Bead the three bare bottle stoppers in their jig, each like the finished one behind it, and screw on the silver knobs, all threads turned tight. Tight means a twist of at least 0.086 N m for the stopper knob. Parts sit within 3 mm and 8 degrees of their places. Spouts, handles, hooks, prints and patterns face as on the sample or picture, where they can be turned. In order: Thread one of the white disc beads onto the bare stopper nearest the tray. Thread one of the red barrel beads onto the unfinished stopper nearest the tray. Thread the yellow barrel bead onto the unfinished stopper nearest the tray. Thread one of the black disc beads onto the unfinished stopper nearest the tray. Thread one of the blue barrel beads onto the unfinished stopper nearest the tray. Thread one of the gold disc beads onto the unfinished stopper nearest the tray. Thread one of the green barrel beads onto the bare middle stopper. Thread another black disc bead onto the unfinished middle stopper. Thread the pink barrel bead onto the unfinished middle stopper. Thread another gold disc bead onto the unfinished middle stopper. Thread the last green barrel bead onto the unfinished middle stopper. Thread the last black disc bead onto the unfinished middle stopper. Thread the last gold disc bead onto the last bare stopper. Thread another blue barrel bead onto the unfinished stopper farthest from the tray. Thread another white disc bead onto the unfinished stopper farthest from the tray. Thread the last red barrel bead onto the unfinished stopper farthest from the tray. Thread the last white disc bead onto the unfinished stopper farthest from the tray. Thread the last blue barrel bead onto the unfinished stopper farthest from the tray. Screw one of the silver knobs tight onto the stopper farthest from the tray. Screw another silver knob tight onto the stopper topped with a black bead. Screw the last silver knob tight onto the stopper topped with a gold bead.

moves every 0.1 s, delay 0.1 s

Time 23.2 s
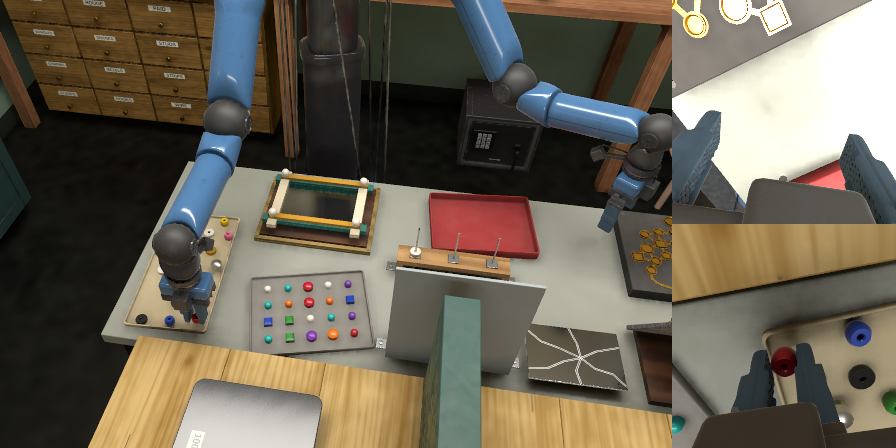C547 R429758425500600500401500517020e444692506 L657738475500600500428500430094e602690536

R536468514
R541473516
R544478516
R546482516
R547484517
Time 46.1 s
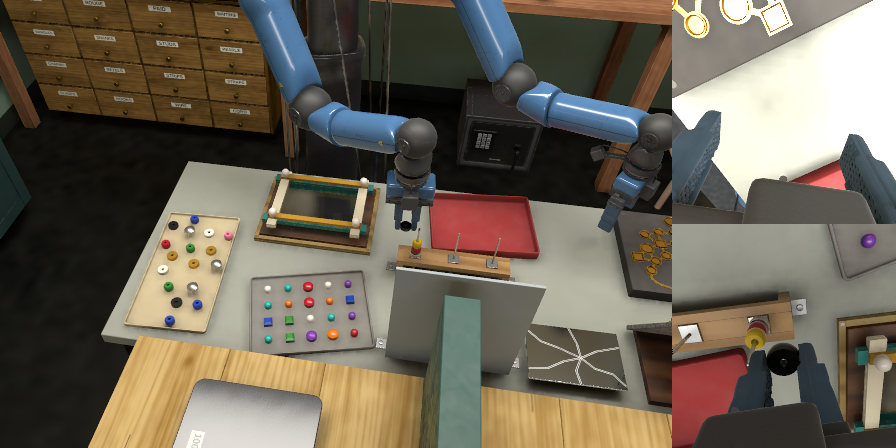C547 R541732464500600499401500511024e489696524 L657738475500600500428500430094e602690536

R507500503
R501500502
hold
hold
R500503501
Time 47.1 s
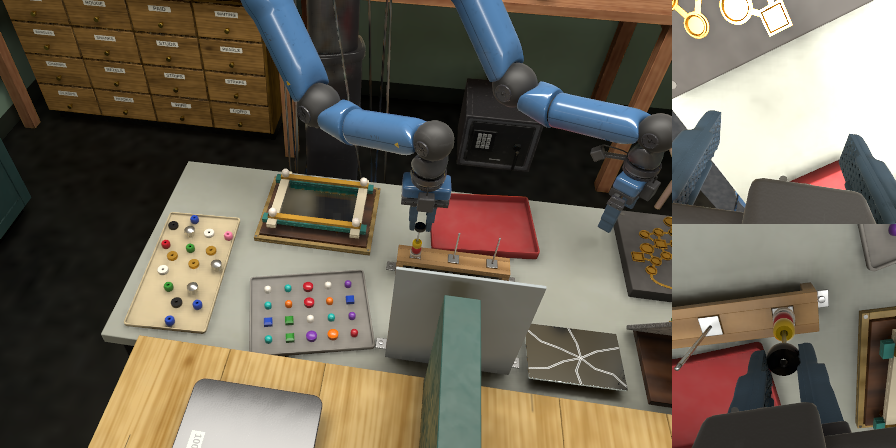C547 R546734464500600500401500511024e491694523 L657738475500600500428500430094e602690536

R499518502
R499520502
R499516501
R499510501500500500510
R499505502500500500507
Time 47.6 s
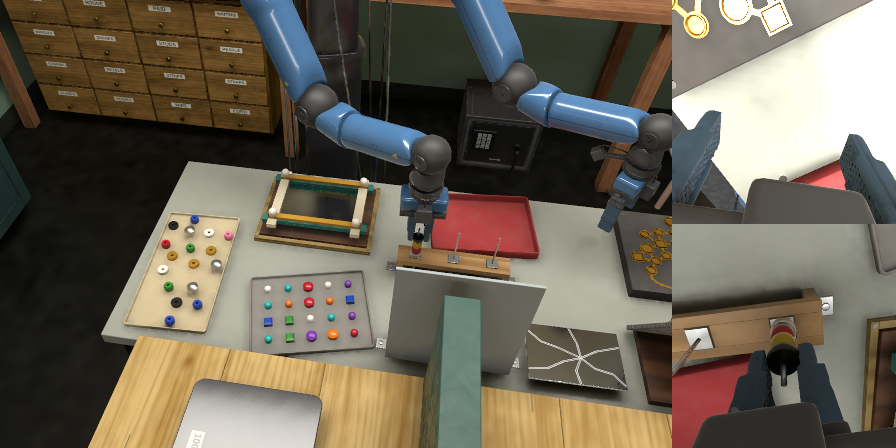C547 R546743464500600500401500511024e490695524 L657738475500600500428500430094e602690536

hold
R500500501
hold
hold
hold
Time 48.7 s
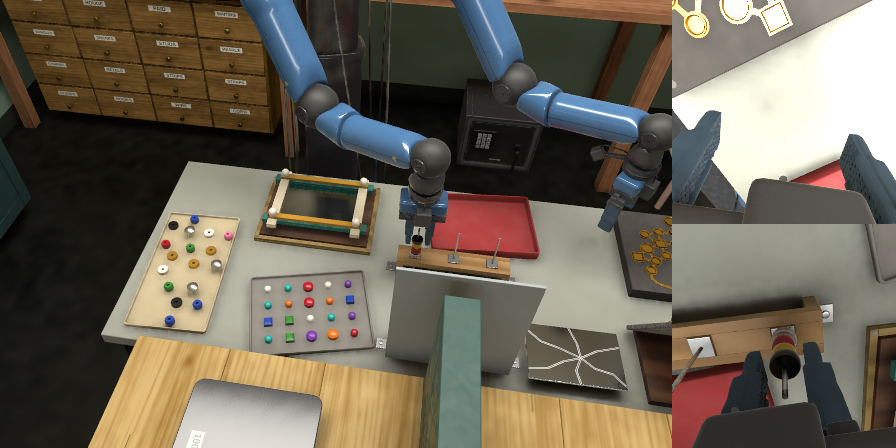C547 R545741461500600500401500511031e491694523 L657738475500600500428500430094e602690536

R473481471
R464484472
R456488476
R452492480
R451497484
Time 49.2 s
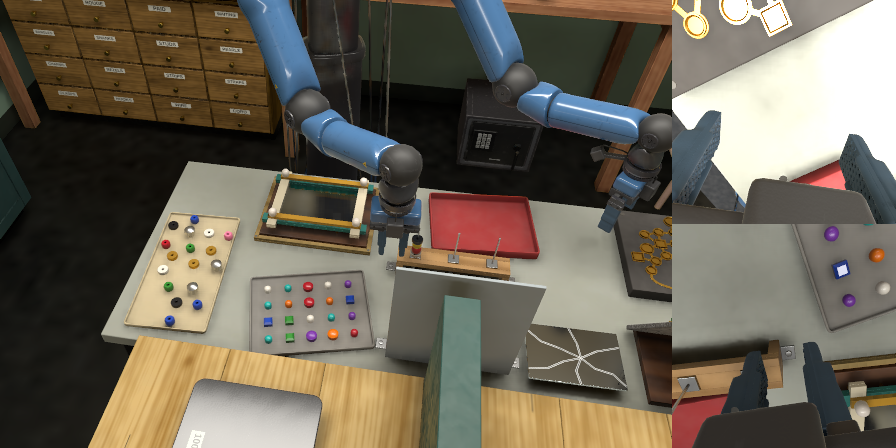C547 R527733446500600500401500511031e485692515 L657738475500600500428500430094e602690536

R450500487
R449503489
R450504490
R449506492
R449507493
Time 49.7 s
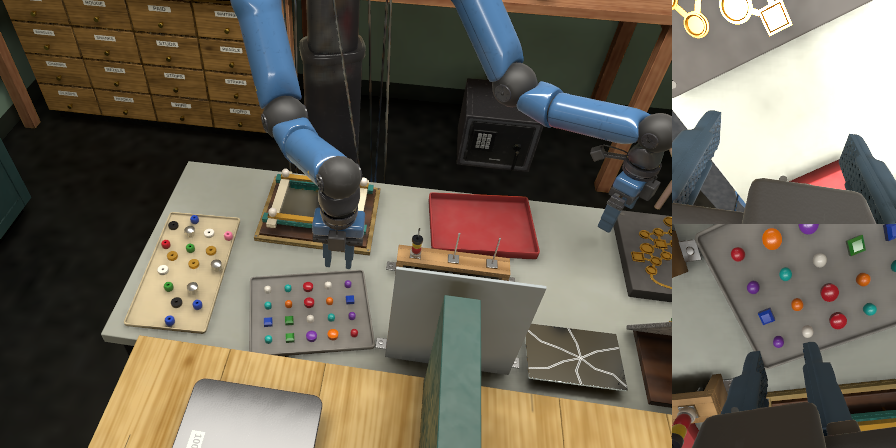C547 R500733438500600500401500511031e473696514 L657738475500600500428500430094e602690536

R449509494
R449509495
R449510495
R449511496
R450512496
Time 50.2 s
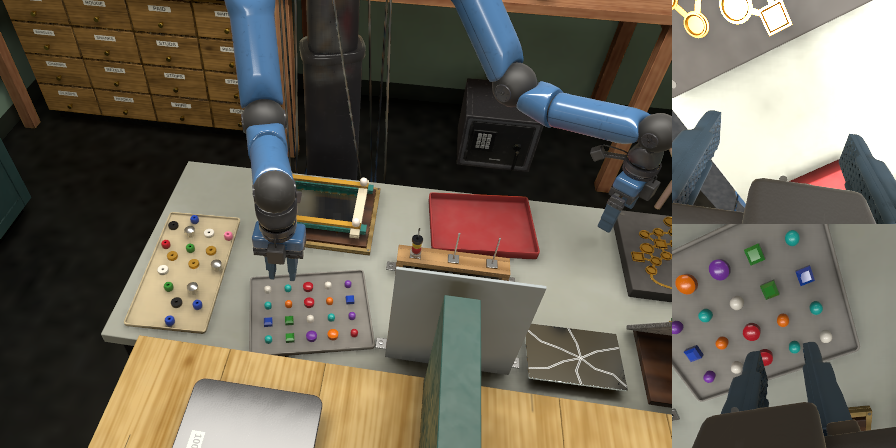C547 R471738435500600500401500511031e462698515 L657738475500600500428500430094e602690536

R450513496
R450514496
R450515496
R451516496
R451517496
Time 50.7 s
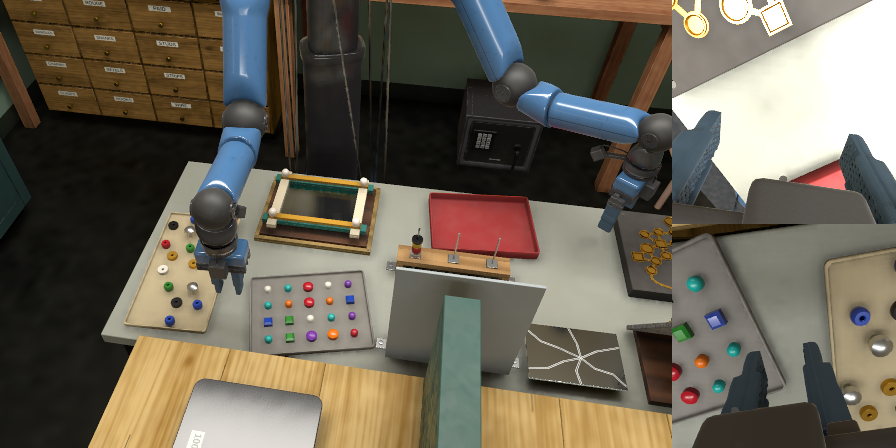C547 R444746432500600500401500511031e451698514 L657738475500600500428500430094e602690536

R452518496
R453518495
R457518495
R463517495
R474513497
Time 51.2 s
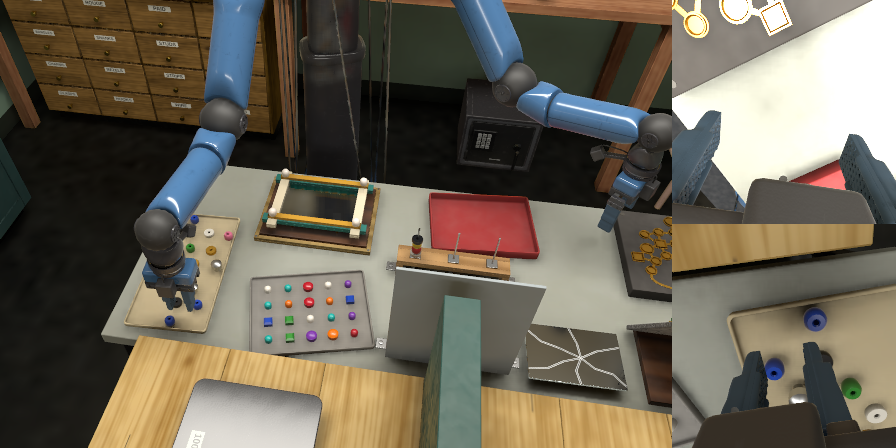C547 R419756428500600500401500511031e441694509 L657738475500600500428500430094e602690536

R485507499
R494503501
R499500502
R500499502
hold
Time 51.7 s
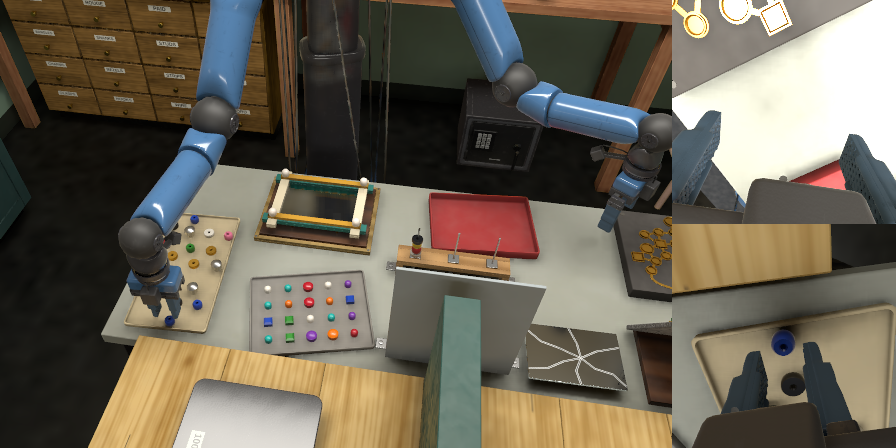C547 R413759427500600500401500511031e437691506 L657738475500600500428500430094e602690536

R500501502
R500505502
R501509502
R501513503
R501514503
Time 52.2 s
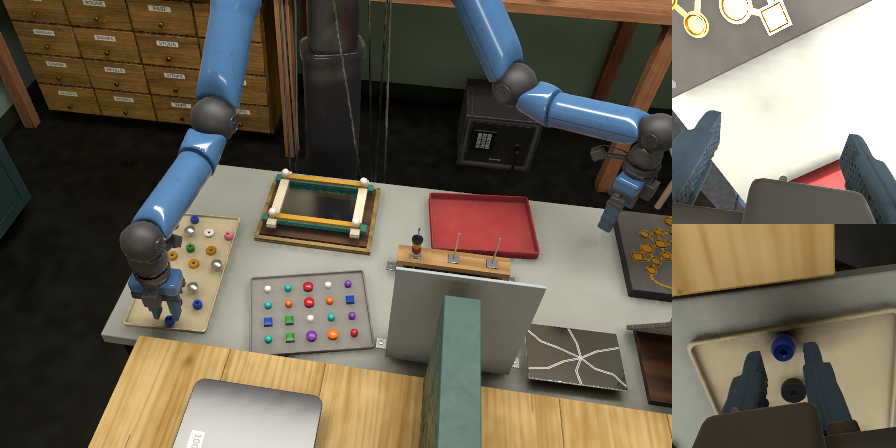C547 R413762427500600500401500511031e437691506 L657738475500600500428500430094e602690536

R500512503
R500509503
hold
hold
R501499503500500500482
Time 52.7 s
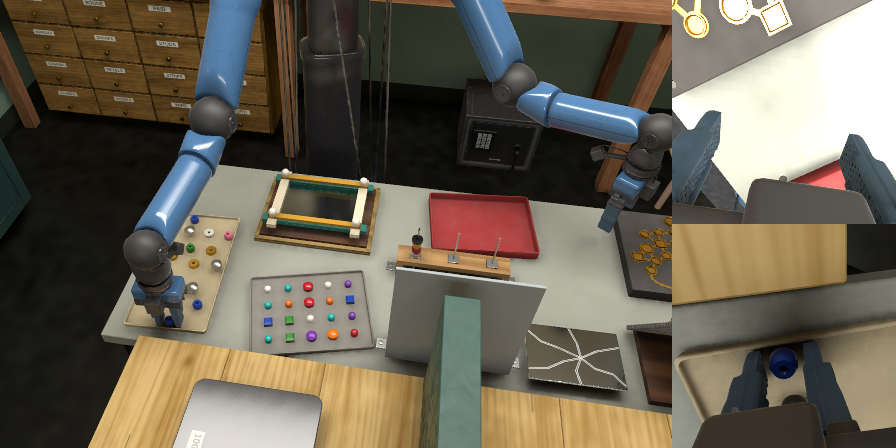C547 R413767427500600500401500511031e436690505 L657738475500600500428500430094e602690536

hold
hold
hold
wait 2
R500499503
R501494503
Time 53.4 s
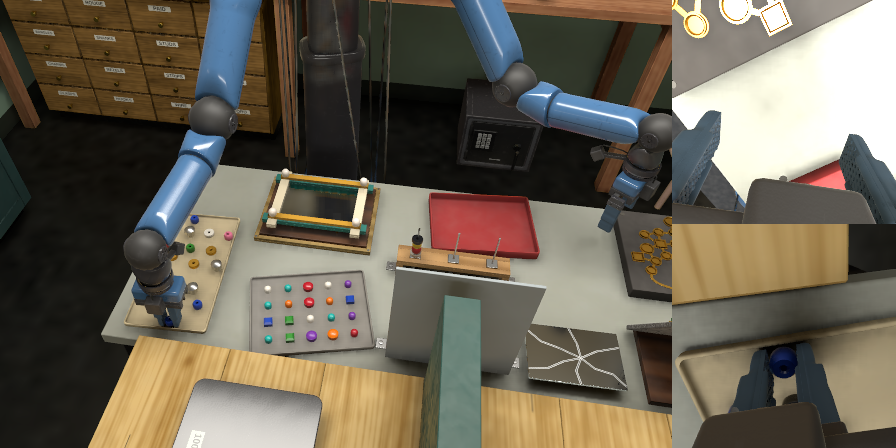C547 R413767427500600500401500511021e436690505 L657738475500600500428500430094e602690536

R505487504
R517479506
R530474509
R539473513
R545474515
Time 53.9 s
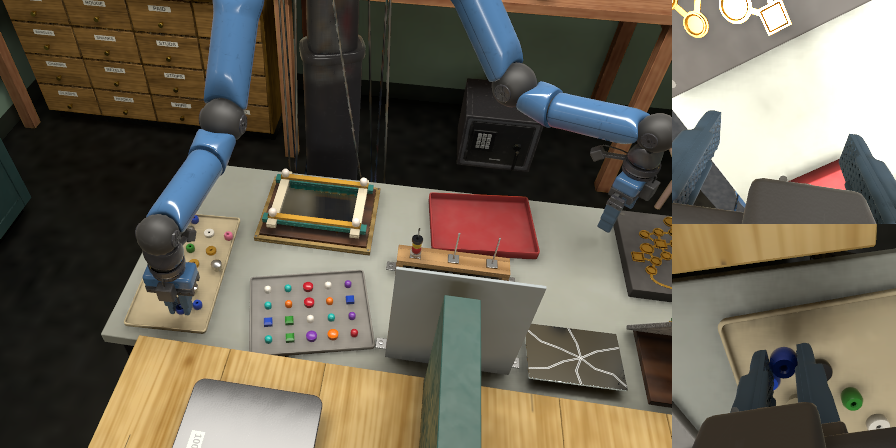C547 R422758430499600500401500511021e441694510 L657738475500600500428500430094e602690536

R548476515500501499500
R549478515
R549481515
R550482515
R551483515
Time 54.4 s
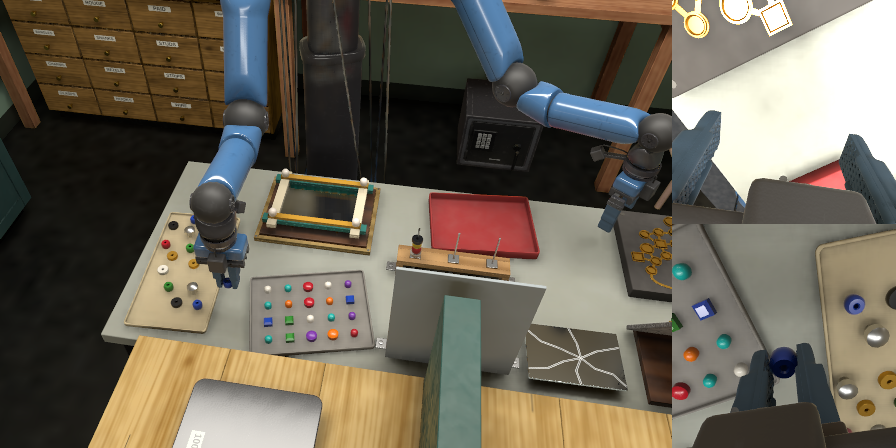C547 R448745437500600499401500512021e451701519 L657738475500600500428500430094e602690536

R551485516
R551486516499500500500
R551487516498501499500
R552489516496501498500
R552490516496500498500
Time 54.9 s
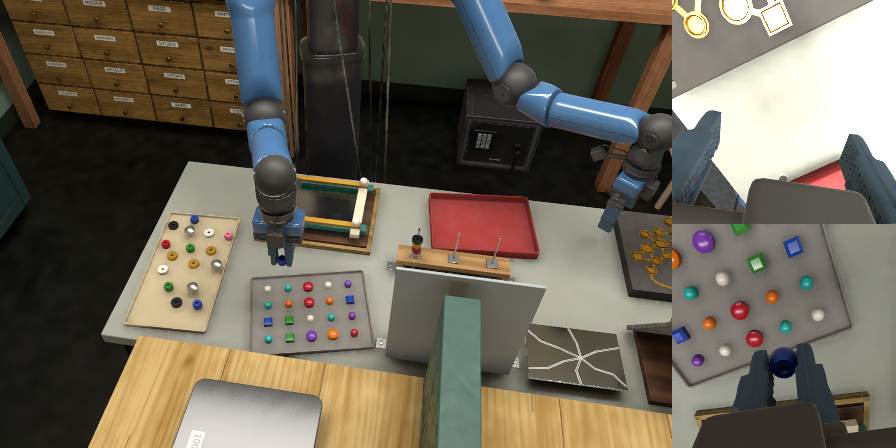C547 R476737445500600497401501513021e461703524 L657738475500600500428500430094e602690536

R552491516497500498500
R552492516497500497500
R552493516
R552495516500500498500
R552496516
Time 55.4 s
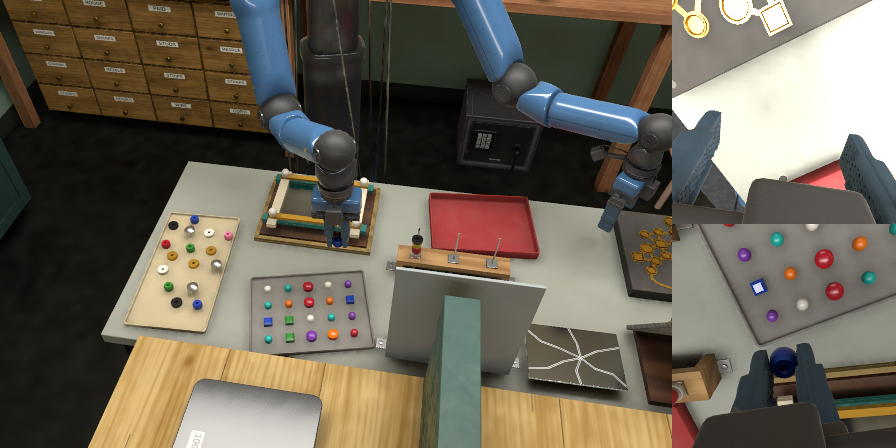C547 R505732453503600492401504513021e469704528 L657738475500600500428500430094e602690536

R552497516502500499500
R552497516503500500500
R551499516504500501500
R548500515504501502500
R543501514504500503500
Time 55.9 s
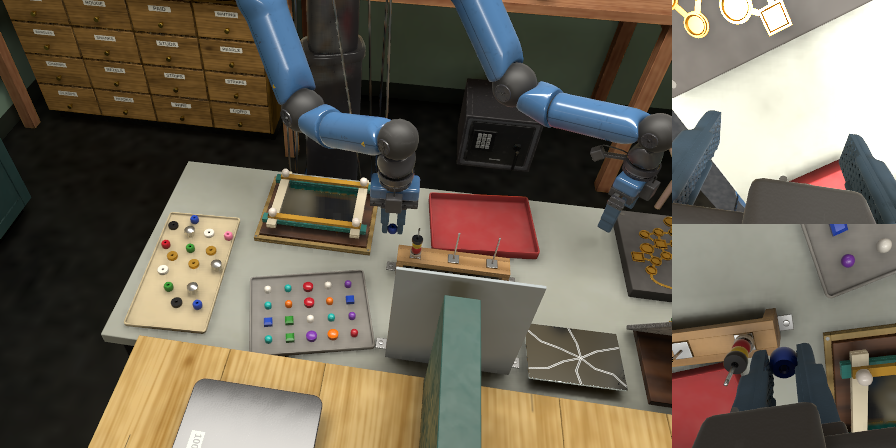C547 R534731461502600497401503514021e483699525 L657738475500600500428500430094e602690536

R531501510
R519501507501500500500
R508501504
hold
hold
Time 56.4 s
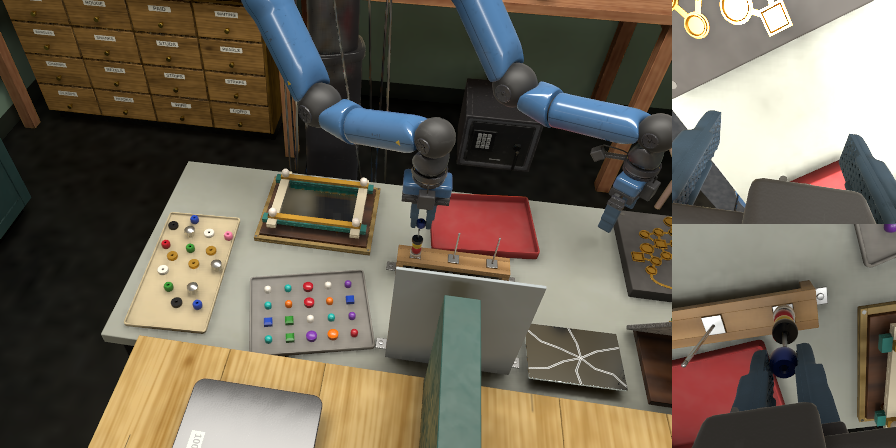C547 R547731464500600500401500514021e492694522 L657738475500600500428500430094e602690536

hold
R499503501
R499505501
R499507501
R499508502
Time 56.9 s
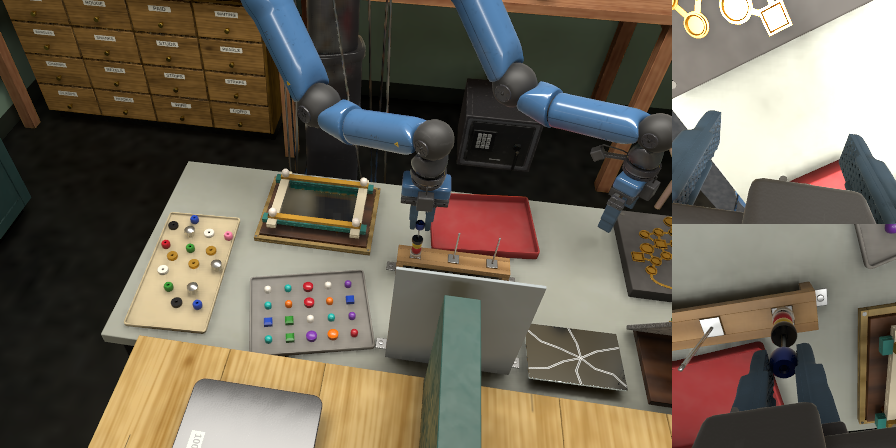C547 R546733464500600500401500514021e492694523 L657738475500600500428500430094e602690536

R499513502
R500518502
R500517501
R499512501499500500513
R499506502
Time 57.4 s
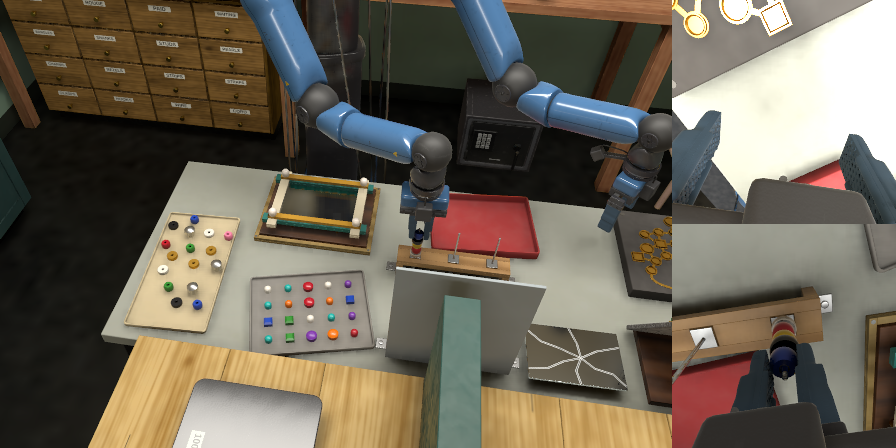C547 R546740464500600500401500514021e491695523 L657738475500600500428500430094e602690536

R500502502500500500500
hold
hold
hold
R499499507
R499498515
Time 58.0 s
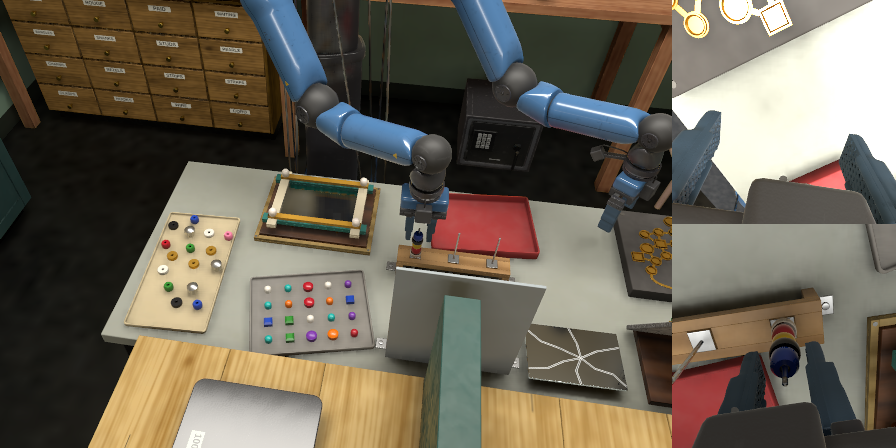C547 R546741464500600500401500514034e491695524 L657738475500600500428500430094e602690536

R495497525
R489495533
R477494533499500499500
R465494529497500497500
R456495521496501496500
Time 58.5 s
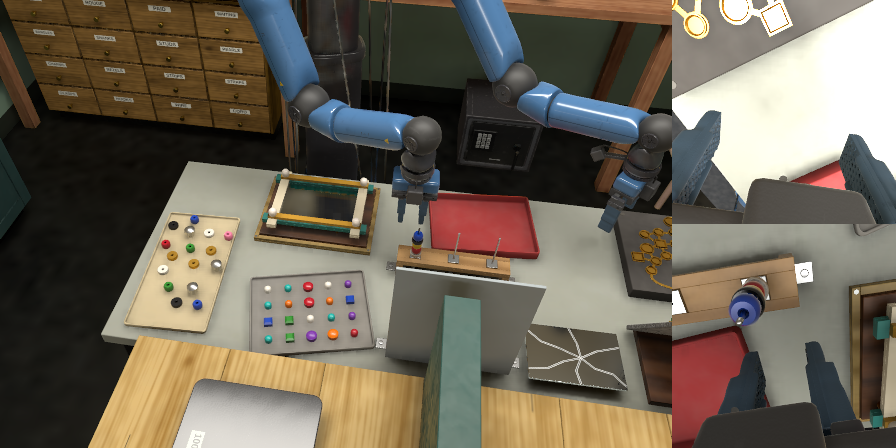C547 R541739477501600499401501514034e484702533 L657738475500600500428500430094e602690536

R451496514495501496500
R448498507496500497500
R448499504497500498500
R448500501497501500500
R449501499
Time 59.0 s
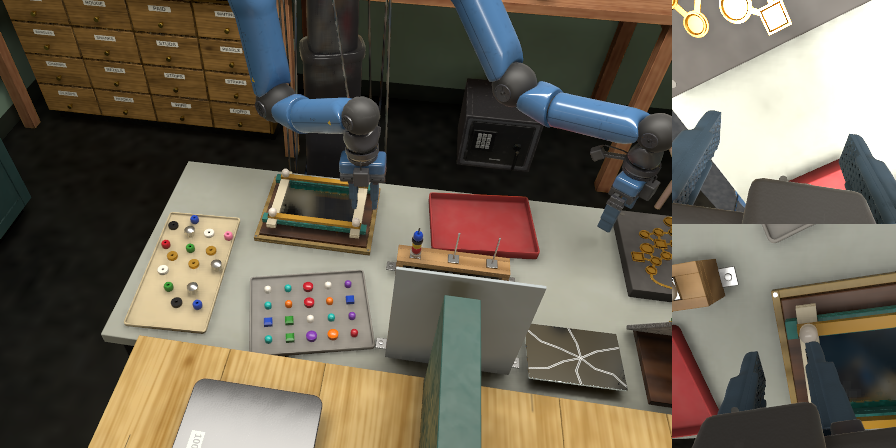C547 R515736483508599492401509514034e464710549 L657738475500600500428500430094e602690536

R449503498499500502500
R448504496499500502500
R447505495500500503500
R448506495500501503500
R449508494501501503500
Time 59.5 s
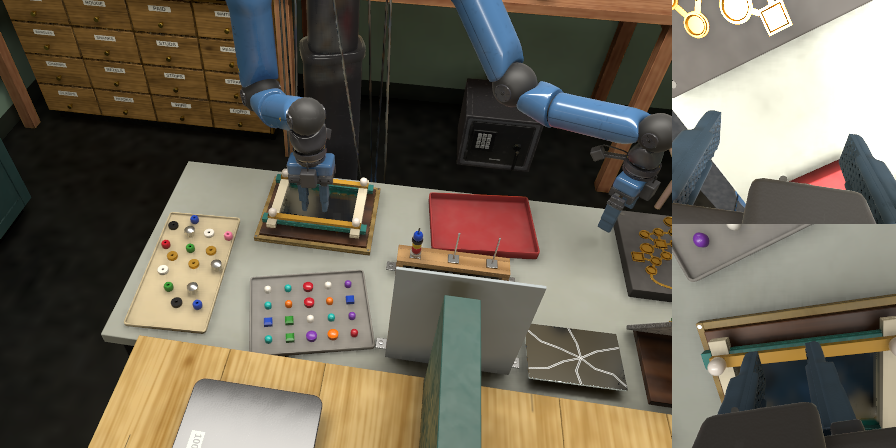C547 R487737482505599490401507515034e455711559 L657738475500600500428500430094e602690536

R448509494502500503500
R448511494503500503500
R449513494504501503500
R449515493505501502500
R450517494506500502500
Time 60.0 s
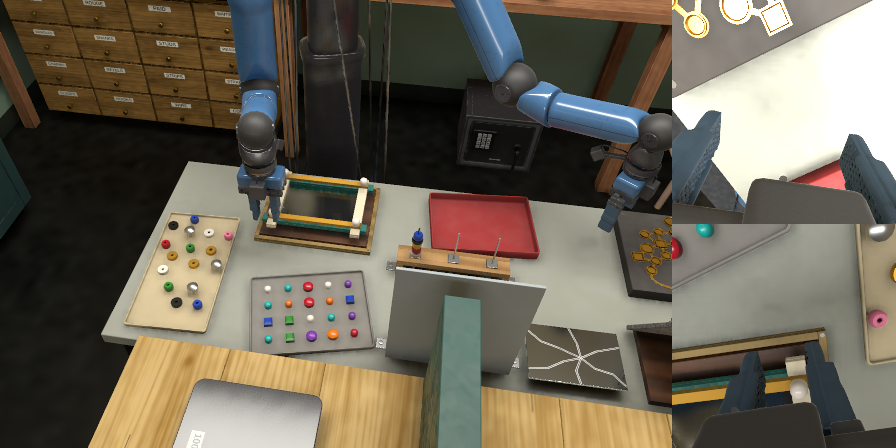C547 R460742479501600494401502516034e455711560 L657738475500600500428500430094e602690536

R451521495504500501500
R453523496
R458525499
R465524500
R475519501
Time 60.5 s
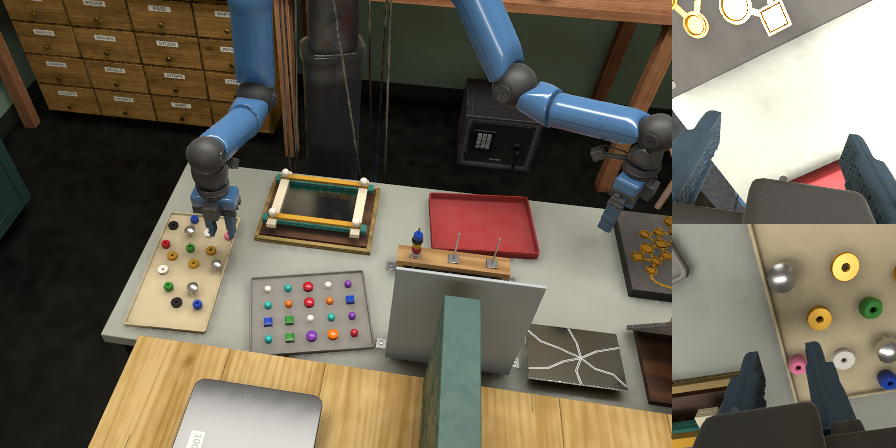C547 R435753476501600500401501516034e453711555 L657738475500600500428500430094e602690536

R485513501
R493507501500501501500
hold
hold
hold
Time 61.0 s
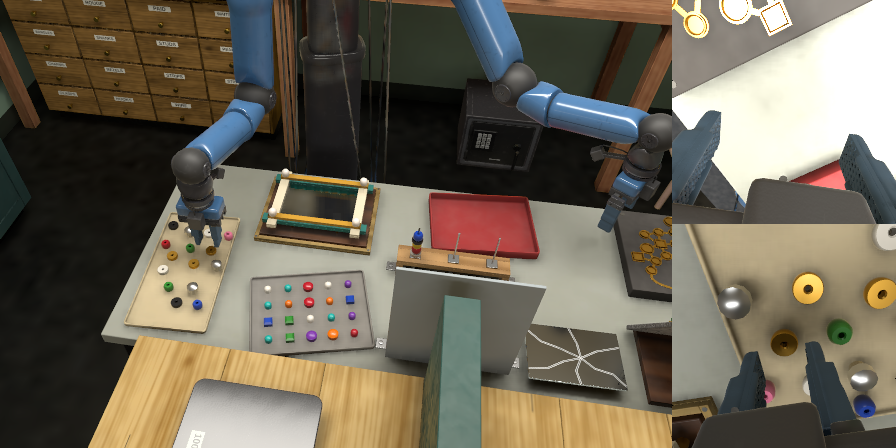C547 R428759476500600500401500517034e452711555 L657738475500600500428500430094e602690536

R499506502
R499512502
R500516502
R500517501
R500514501
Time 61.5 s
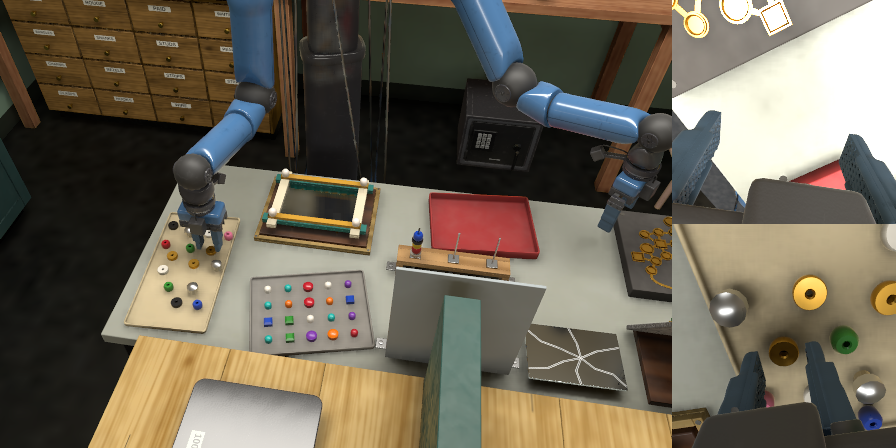C547 R428764476500600500401500517034e453711555 L657738475500600500428500430094e602690536

R499510501
hold
R500502501
R500501501500500500482
hold
hold
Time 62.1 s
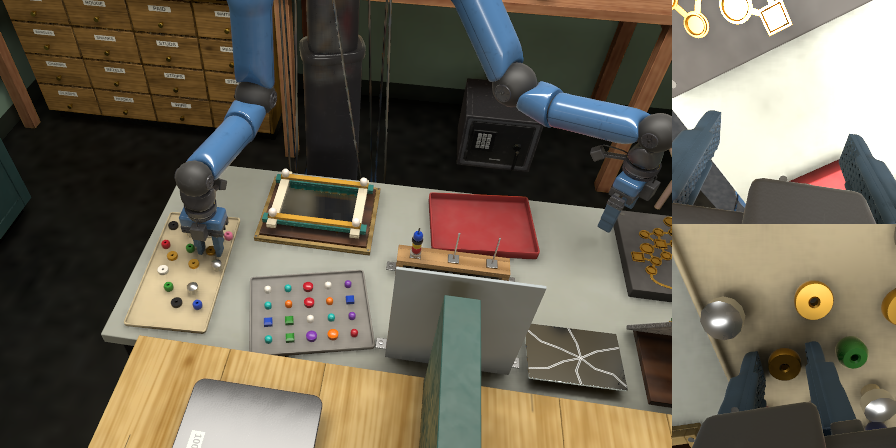C547 R428768476500600500401500517034e453711555 L657738475500600500428500430094e602690536

hold
hold
hold
R500499502
R500494502
